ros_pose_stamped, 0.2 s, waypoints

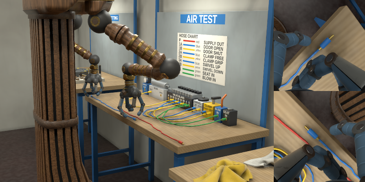R 330 -125 32, 0 -17 -99, 0 99 -17, 0, tips 0 35 116, 44 0 176, 0 -6 141, -45 0 176. L 328 560 26, 0 17 -99, 1 99 17, 0, tips 0 -35 115, 38 0 175, 0 7 140, -38 0 175. Base. Camera -643 -2087 628, 45 87 -20, 89 -46 0
right_pose: {position: {x: 0.3299, y: -0.1248, z: 0.0323}, orientation: {x: 0.000, y: 0.996, z: -0.084, w: 0.002}}
right_gripper: {position: 0.0000}
right_thumb: {thumb_x: 0.0000, thumb_y: 0.0354, thumb_z: 0.1156}
right_index: {index_x: 0.0442, index_y: 0.0000, index_z: 0.1761}
right_middle: {middle_x: 0.0004, middle_y: -0.0058, middle_z: 0.1408}
right_ring: {ring_x: -0.0450, ring_y: 0.0000, ring_z: 0.1760}
left_pose: {position: {x: 0.3277, y: 0.5599, z: 0.0257}, orientation: {x: -0.003, y: -0.996, z: -0.084, w: 0.001}}
left_gripper: {position: 0.0000}
left_thumb: {thumb_x: 0.0000, thumb_y: -0.0347, thumb_z: 0.1152}
left_index: {index_x: 0.0385, index_y: 0.0002, index_z: 0.1753}
left_middle: {middle_x: -0.0001, middle_y: 0.0067, middle_z: 0.1396}
left_ring: {ring_x: -0.0384, ring_y: -0.0002, ring_z: 0.1752}
base: {forward: 0.0000, left: 0.0000, turn_left: 0.000}

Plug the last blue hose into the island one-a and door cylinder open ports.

right_pose: {position: {x: 0.3303, y: -0.1270, z: 0.0249}, orientation: {x: 0.000, y: 0.996, z: -0.084, w: 0.002}}
right_thumb: {thumb_x: 0.0000, thumb_y: 0.0334, thumb_z: 0.1196}
right_index: {index_x: 0.0332, index_y: 0.0000, index_z: 0.1721}
right_middle: {middle_x: 0.0004, middle_y: -0.0122, middle_z: 0.1310}
right_ring: {ring_x: -0.0340, ring_y: 0.0000, ring_z: 0.1720}
left_pose: {position: {x: 0.3282, y: 0.5622, z: 0.0166}, orientation: {x: -0.003, y: -0.996, z: -0.085, w: 0.000}}
left_thumb: {thumb_x: 0.0000, thumb_y: -0.0345, thumb_z: 0.1221}
left_index: {index_x: 0.0275, index_y: 0.0002, index_z: 0.1703}
left_middle: {middle_x: -0.0001, middle_y: 0.0127, middle_z: 0.1309}
left_ring: {ring_x: -0.0274, ring_y: -0.0002, ring_z: 0.1702}
